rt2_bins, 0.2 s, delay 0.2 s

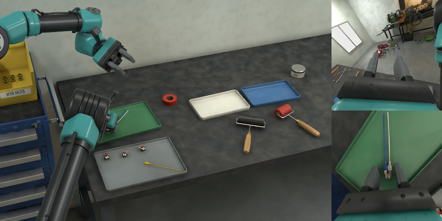R 733 219 31, 50 21 -84, 35 -94 -3, 38. L 664 56 405, -13 -99 -3, -82 12 -56, 40. Camera -371 -920 1291, 63 49 -60, 62 -78 1

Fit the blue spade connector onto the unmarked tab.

0 127 127 134 128 128 128 152 128 128 128 128 128 128 148
